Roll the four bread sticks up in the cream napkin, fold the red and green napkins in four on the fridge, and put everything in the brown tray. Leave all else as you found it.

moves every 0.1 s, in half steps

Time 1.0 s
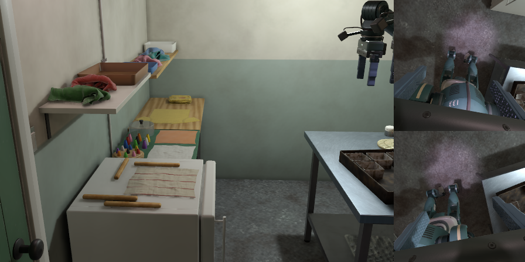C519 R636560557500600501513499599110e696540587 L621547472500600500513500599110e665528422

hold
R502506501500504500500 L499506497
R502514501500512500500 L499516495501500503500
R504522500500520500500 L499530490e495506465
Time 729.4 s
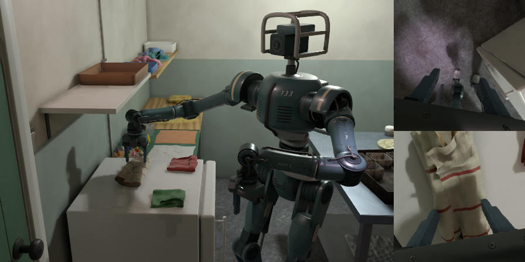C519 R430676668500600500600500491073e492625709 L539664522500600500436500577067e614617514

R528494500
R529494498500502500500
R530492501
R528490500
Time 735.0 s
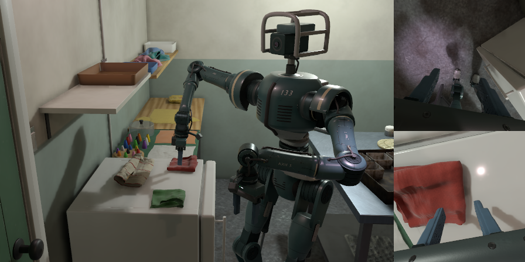C519 R480681674492600501497500400050e501581731 L539664522500600500436500577067e614617514

R514510504499520502500
R508506502499512502500
hold
R500500500
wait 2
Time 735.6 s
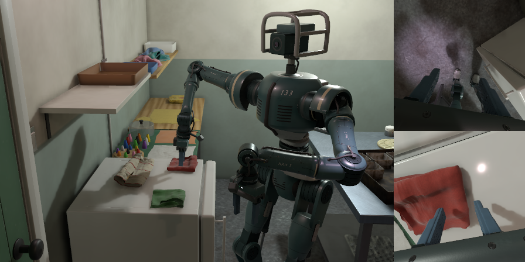C519 R481682675491600501489500401050e501581731 L539664522500600500436500577067e614617514

R500508500501502498500
R500520500500504496503
R502530501499506495500
R502534501500508493500
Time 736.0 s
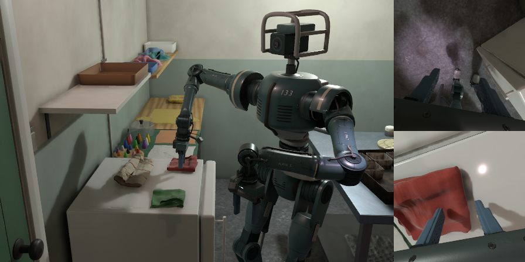C519 R481685675494600501486500401053e502586732 L539664522500600500436500577067e614617514

R502530501499506495500
R502524501
R500518500
R500510500
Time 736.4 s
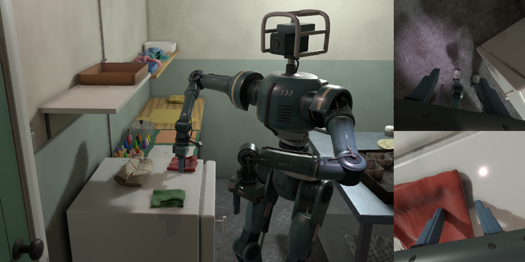C519 R482691675496600500484500401053e502593733 L539664522500600500436500577067e614617514

hold
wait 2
R500502500500500500496
R501504503500500500492
R500504504
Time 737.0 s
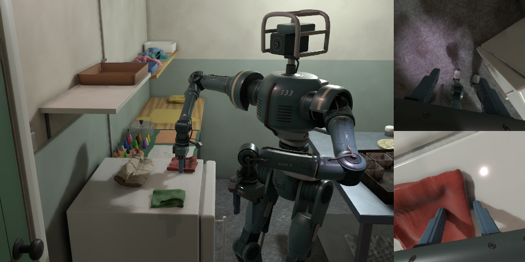C519 R482691675496600501484500401045e503594733 L539664522500600500436500577067e614617514

R500502504500500500496
R500504504
R502504504498500499496
R501502505
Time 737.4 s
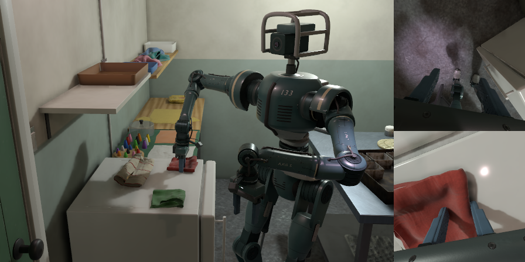C519 R482691676497600501484500401037e502592733 L539664522500600500436500577067e614617514

R501504505500500500496
R501504505
R501504505500500500496
hold
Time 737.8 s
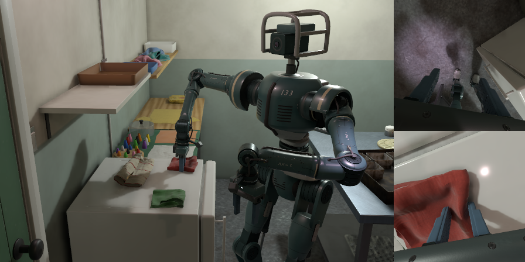C519 R482691677497600501484501401030e502591733 L539664522500600500436500577067e614617514

R500504504500500500496
R501504505
R501504505498500499496
R501504505
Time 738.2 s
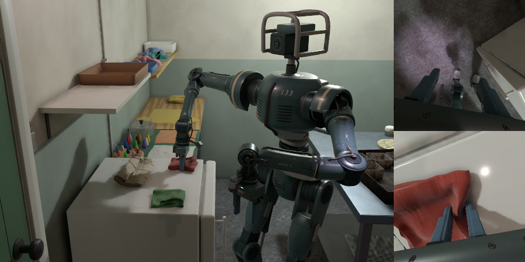C519 R482691678497600501484500401022e502589733 L539664522500600500436500577067e614617514

R501504505500500500496
R501504505
R501504505500500500496
R500504507
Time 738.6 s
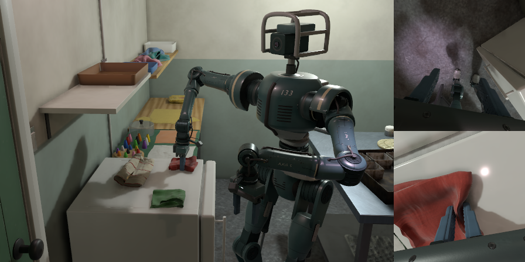C519 R482691678497600501484500401015e502588733 L539664522500600500436500577067e614617514

R500504507500500500496
R500504507
R503504506500500500497
R503506506
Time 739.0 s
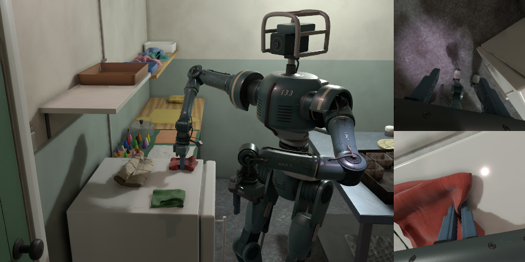C519 R482691679497600501484500401009e501586732 L539664522500600500436500577067e614617514

R501506505500500500497
R502506508
hold
R502506508
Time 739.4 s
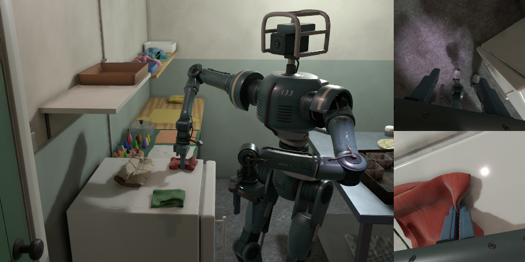C519 R482691680496600500484500401004e501585732 L539664522500600500436500577067e614617514

hold
R501506505
hold
hold
hold
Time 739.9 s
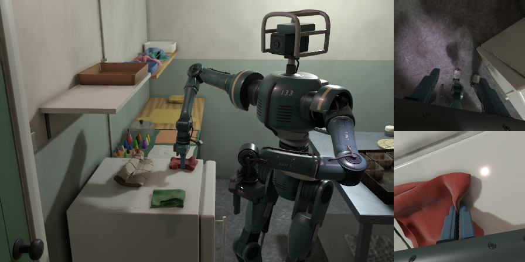C519 R482691681496600500484500401004e501584732 L539664522500600500436500577067e614617514

R501494505
R503482506
R501466505
R499456509
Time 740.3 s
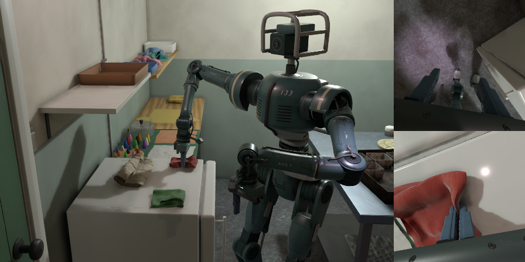C519 R483687682496600500484500401004e501578730 L539664522500600500436500577067e614617514

R499454513
R498456515
R498456520
R499456522502500501500
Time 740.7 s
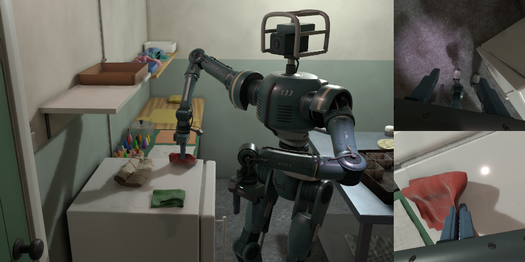C519 R482677685496600500484500401004e504564727 L539664522500600500436500577067e614617514

R499456522501500503500
R498458520
R496458519501496503500
R495456516501492503500
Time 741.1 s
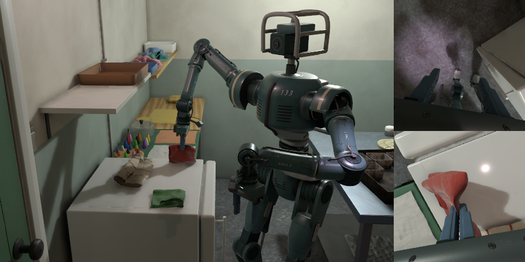C519 R482668689494600501485500401004e510552725 L539664522500600500436500577067e614617514

R495454513502492504500
R496454511502492504500
R496454511501492503500
R494454510501492503500
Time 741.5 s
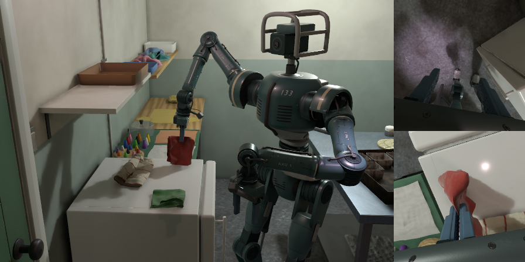C519 R481658692491600501491500400004e518545725 L539664522500600500436500577067e614617514

R494464506501494503500
R498476503502496501500
R498488503
hold
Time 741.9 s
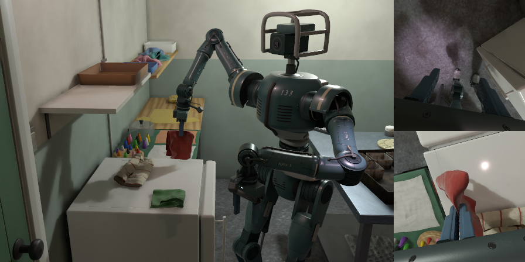C519 R480652693490599502494501400004e523542725 L539664522500600500436500577067e614617514

hold
R500500500
hold
hold
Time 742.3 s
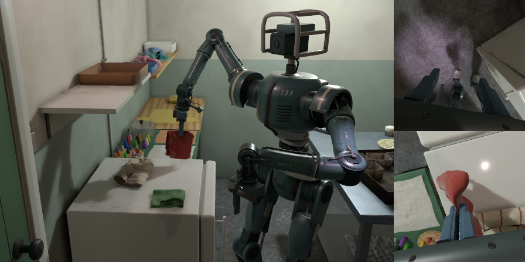C519 R480652693490599502494501400004e523542725 L539664522500600500436500577067e614617514

hold
hold
hold
hold
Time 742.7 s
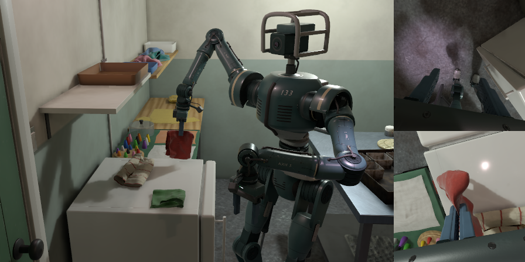C519 R480652693490599502494501400004e523542725 L539664522500600500436500577067e614617514

hold
hold
hold
R497484501502492504500
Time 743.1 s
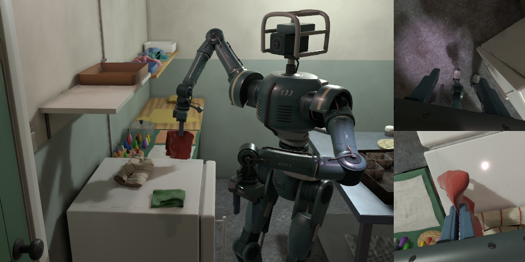C519 R480652693490599502494501400004e523542725 L539664522500600500436500577067e614617514

R495468501505484507500e535498511
R492450502507478509500e552508530
R491440504507472511500e557516541
R490434506509470512500e556520542
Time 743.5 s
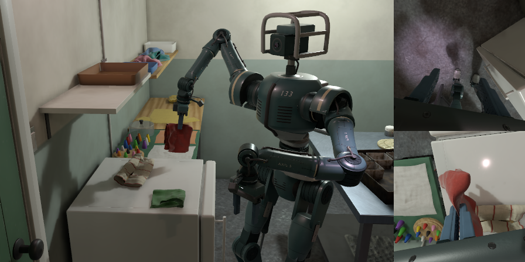C519 R478642694483598504509506401004e533543730 L539664522500600500436500577067e614617514

R490434506509470512500e553528540
R490432506509470512500e548536540
R490432506511470513500e541542538
R491432504511470513500e532548537
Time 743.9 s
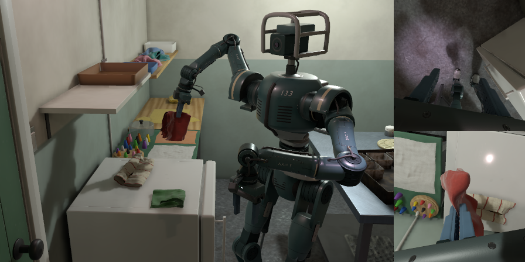C519 R477627695473596506530514406004e544550739 L539664522500600500436500577067e614617514

R491434504509470512500e525552533
R490434506509470512500e519546527
R491432507510470511500e518532517
R493430505509470512500e511534516
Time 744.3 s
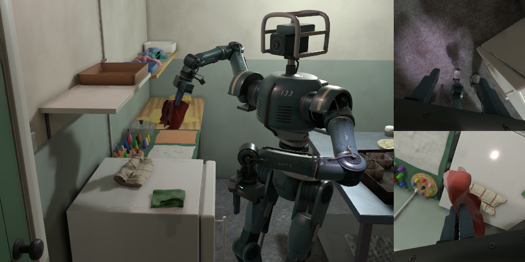C519 R475613696463593505549524416004e549559745 L539664522500600500436500577067e614617514

R493432505511472513500e505532515
R491432507514472513500
R493432508517474510500
R496432507519474511500
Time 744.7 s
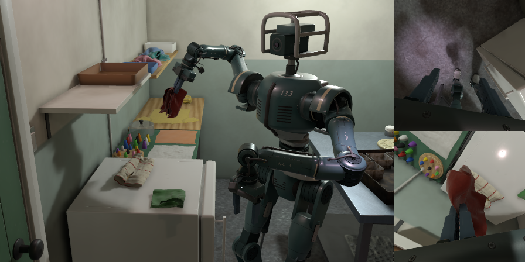C519 R474598697454589506562537431004e550563747 L539664522500600500436500577067e614617514

R495432509519474511500
R497430510517474510500
R495430509517476510500
R495430509519476511500
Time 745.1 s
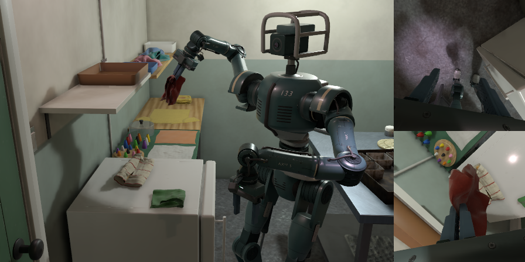C519 R473582699446584508570550450004e551562747 L539664522500600500436500577067e614617514

R495432509519474511500
R494432510519474511500
R494432510517474510500
R495432509517474510500
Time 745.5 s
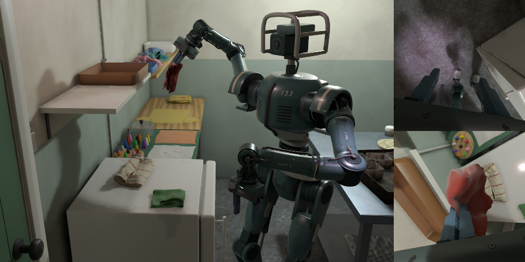C519 R472568701438578508574561472004e550561746 L539664522500600500436500577067e614617514

R493430508516476512500
R488428509513484510500
R481424509508492510500
R472422512507496509500
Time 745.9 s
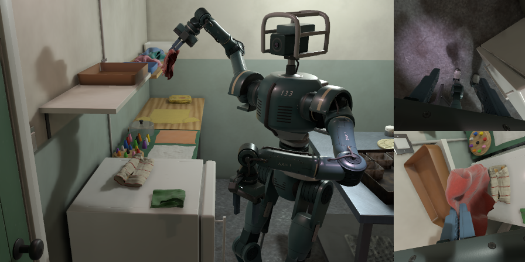C519 R469552703431572506571569487004e548556744 L539664522500600500436500577067e614617514

R467424513505496507500
R461432514505496507500
R457448514505496507500
R454470515505496507500
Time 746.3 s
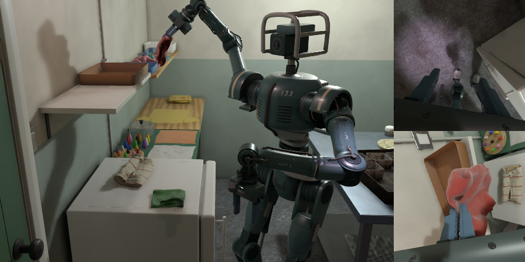C519 R462537706428569507568573492004e544549739 L539664522500600500436500577067e614617514

R451486516503498506500
R447494515500500504500
R440496516
R434498517501500503500
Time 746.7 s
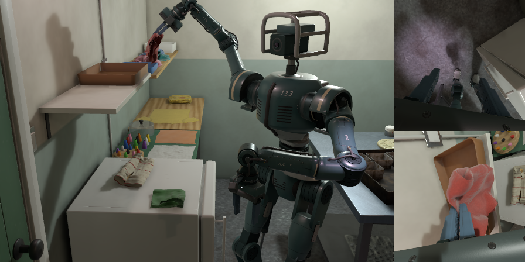C519 R450535709426567507566575494004e539548736 L539664522500600500436500577067e614617514

R429498519
R422498519500500504500
R423500517
R435500515
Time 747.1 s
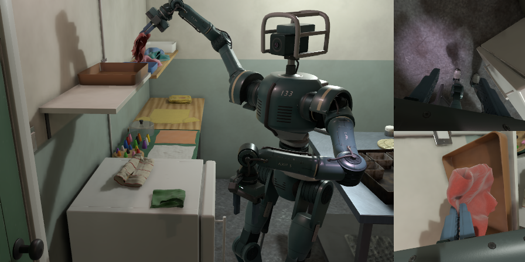C519 R434535713424565507565576494004e530546732 L539664522500600500436500577067e614617514

R454500510
R476500505
hold
R500498500501500503500
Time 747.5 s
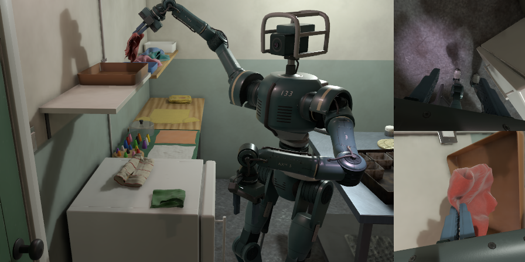C519 R428535714424565507564576494004e526545729 L539664522500600500436500577067e614617514

hold
hold
hold
hold
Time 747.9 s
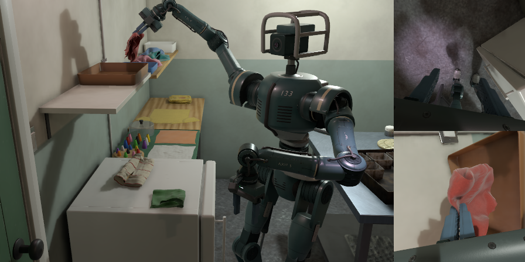C519 R428534714423564507564577494004e526545730 L539664522500600500436500577067e614617514

hold
hold
hold
hold
